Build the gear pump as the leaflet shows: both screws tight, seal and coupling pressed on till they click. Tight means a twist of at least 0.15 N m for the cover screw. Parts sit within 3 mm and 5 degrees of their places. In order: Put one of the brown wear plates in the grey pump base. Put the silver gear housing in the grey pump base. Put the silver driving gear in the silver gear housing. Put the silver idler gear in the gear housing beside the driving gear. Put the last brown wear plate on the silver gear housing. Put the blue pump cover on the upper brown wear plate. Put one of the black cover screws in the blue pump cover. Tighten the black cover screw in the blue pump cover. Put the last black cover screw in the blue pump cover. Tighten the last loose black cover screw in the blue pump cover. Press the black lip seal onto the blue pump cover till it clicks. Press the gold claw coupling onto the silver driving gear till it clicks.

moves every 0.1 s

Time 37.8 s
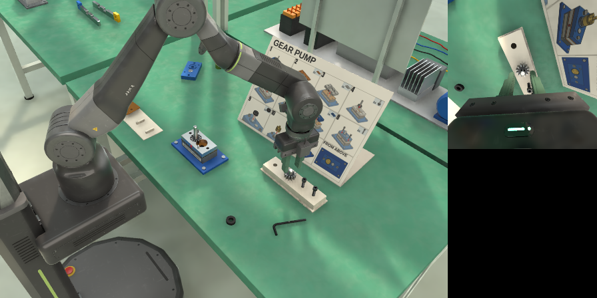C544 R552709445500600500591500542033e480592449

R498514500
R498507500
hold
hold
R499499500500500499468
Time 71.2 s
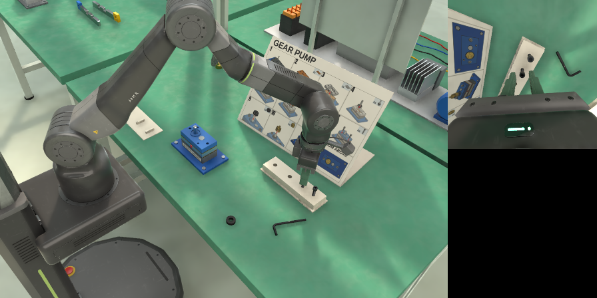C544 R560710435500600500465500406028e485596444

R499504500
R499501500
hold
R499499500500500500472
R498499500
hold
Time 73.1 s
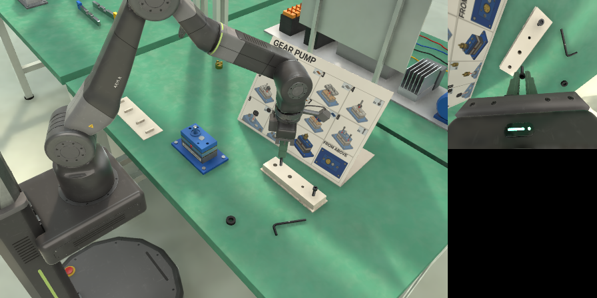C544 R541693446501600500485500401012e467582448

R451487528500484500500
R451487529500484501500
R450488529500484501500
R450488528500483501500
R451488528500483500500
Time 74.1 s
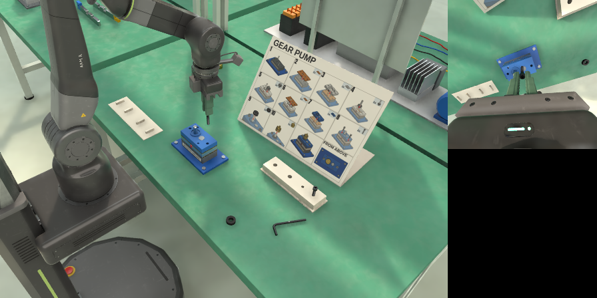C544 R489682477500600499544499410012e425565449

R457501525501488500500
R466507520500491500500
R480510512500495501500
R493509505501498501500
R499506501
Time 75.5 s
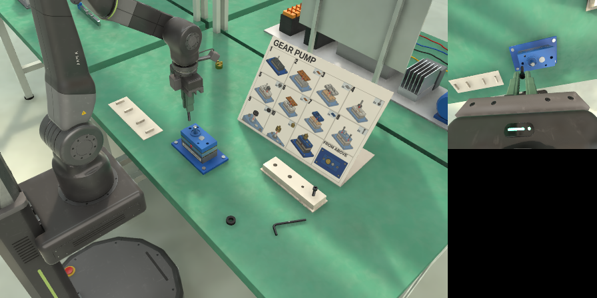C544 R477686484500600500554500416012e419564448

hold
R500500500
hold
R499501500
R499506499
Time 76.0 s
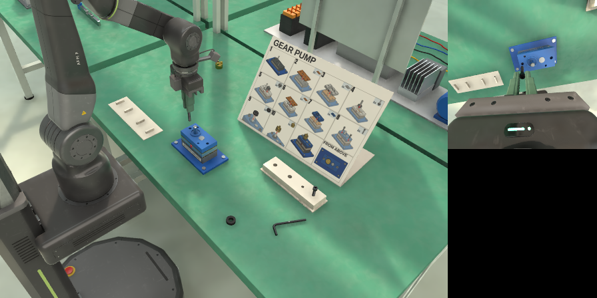C544 R477686484500600500554500416012e419564449

R499512499
R500516499
R500515500
R499511500
R499507500
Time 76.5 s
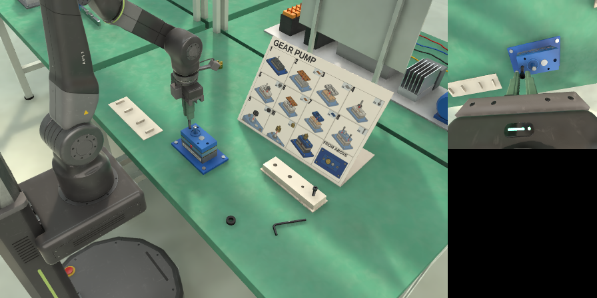C544 R477694483500600500554500416012e424566453

hold
hold
hold
R500505500
R500512501
R500517501
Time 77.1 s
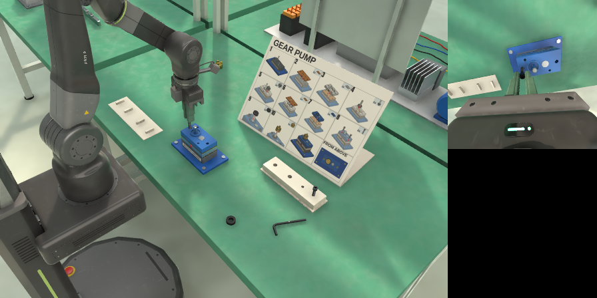C544 R477697484500600500554500416012e426566455

R500518500
R500516499
R500512499
hold
R499502500
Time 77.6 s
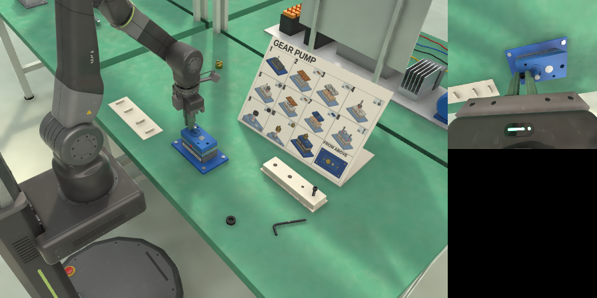C544 R478703484500600500554500416012e431568460

hold
hold
R499502500500522500500
R499502500500546500500
R499502500500556500500
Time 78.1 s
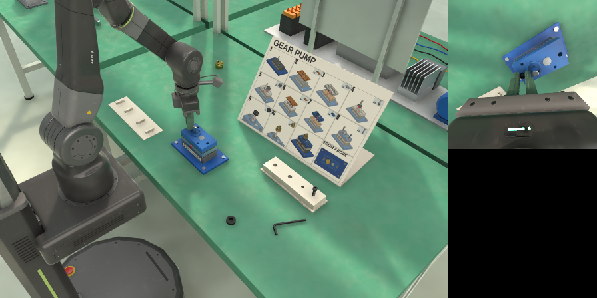C544 R478703484500600500514500401012e431568460

R499502500500557500500
R499502500500557500500
R499502500500557501500
R499502500500557501500
R499502500500557500500
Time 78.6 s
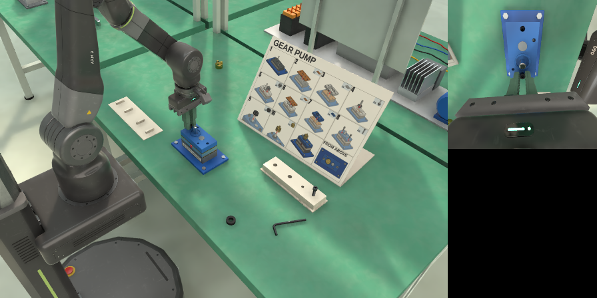C544 R478703484500600500422500437012e431568460

R499502500500557500500
R499501500501557500500
R499501500501557500500
R499501500500557500500
R499501501500557500500
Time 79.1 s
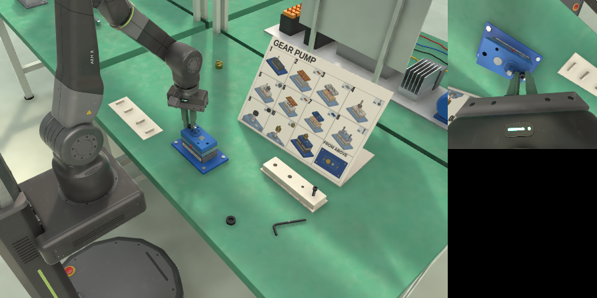C544 R477703484501600500406501535012e431568460

R499501501500558500500
R500501501501558500500
R500501500501557500500
R500501500501557500500
R500501500501557500500
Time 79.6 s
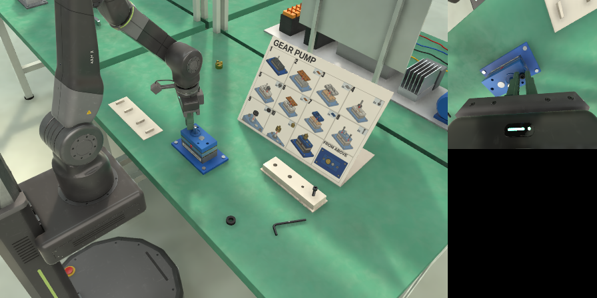C544 R477703484500600500484500599012e431568460

R500501500500557500500
R500501500500557500500
R500501500501557500500
R500501500501557500500
R500501500500557500500
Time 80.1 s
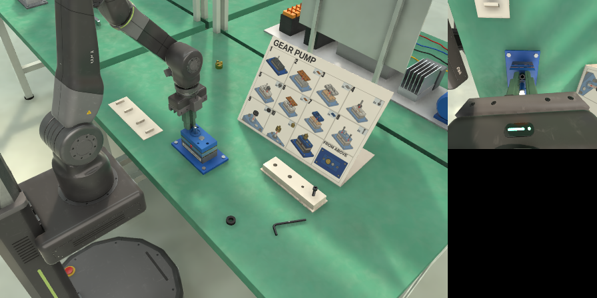C544 R477703484500600500577500564012e431568460

R500501500500557500500
R500501500500557500500
R500501500500557500500
R499501500500558500500
R499501500500554500500
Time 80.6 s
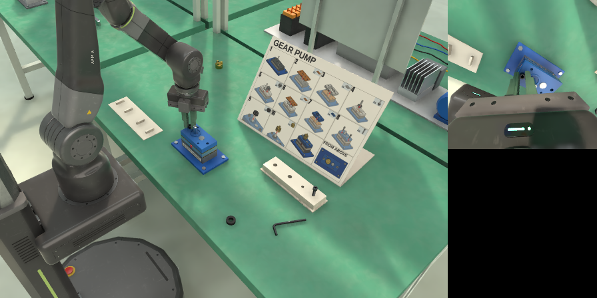C544 R478704484500600500594500466012e431568460

R499501500500534500500
R499501500500513500500
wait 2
R499501500500500500514
R499501500500500500506
hold
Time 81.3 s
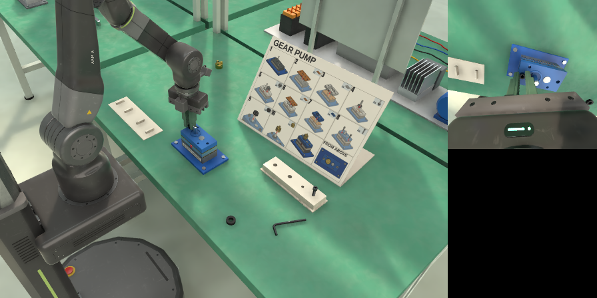C544 R478704484500600500586500448012e431568460

hold
R500500500500496500500
R500499499500477500500
R500499499500457500500
R500499500500447500500
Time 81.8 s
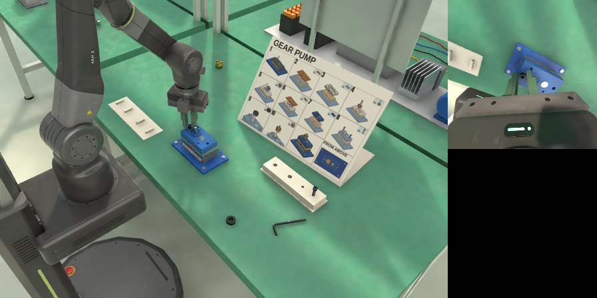C544 R477704484500600500598500478018e431568461

R500499500500445500500
R499499500500444500500
R499499499500444500500
R500499499500444500500
R500499499500444500500
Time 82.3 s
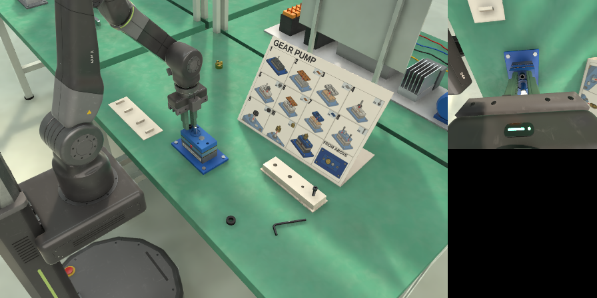C544 R477703484500600500569500572018e431568460

R499499500500444500500
R499500500500444500500
R500500500500444500500
R500499500500445500500
R500499500500445500500
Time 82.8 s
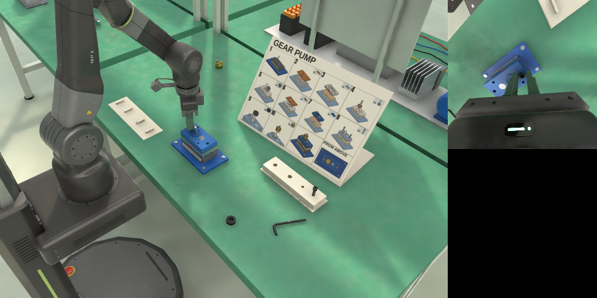C544 R478703484500600500474500597018e431568460

R499499499499444500500
R499499499499444500500
R499500500500444500500
R500500500500444500500
R500500499500444500500
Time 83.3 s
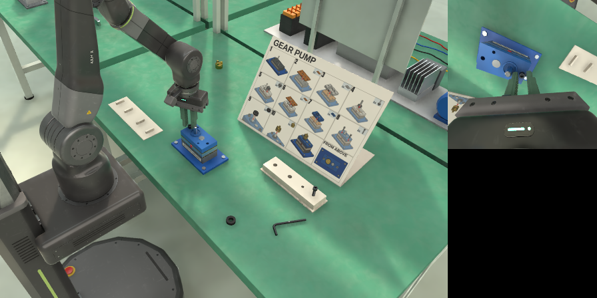C544 R477703484500600500404500527018e431568460

R500499499500444500500
R500499500500445500500
R499500500500445500500
R499500500500444500500
R500500500500444500500
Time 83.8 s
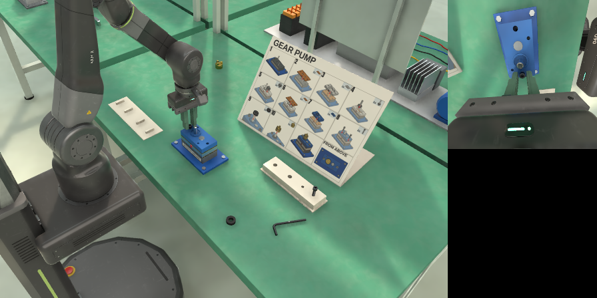C544 R477703484500600500427500432018e431568460

R500499500500444499500
R500500499500444499500
R499500499500444500500
R499500499500444500500
R500499500500448500500
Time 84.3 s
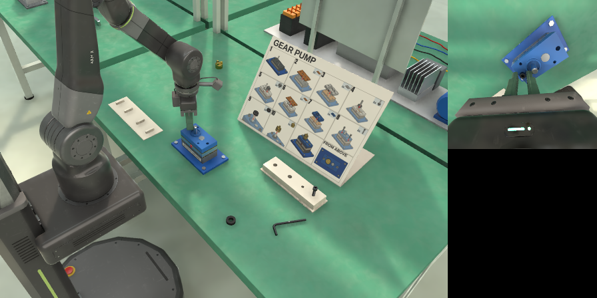C544 R477703484500600500521500402018e431568460

R500499500500467500500
hold
hold
hold
R499500499500500500482
hold
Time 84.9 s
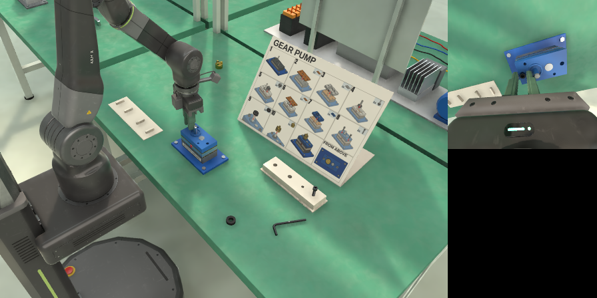C544 R477703484500600500548500412018e431568460

hold
hold
hold
hold
R500500500500512500500
R500500500500534500500
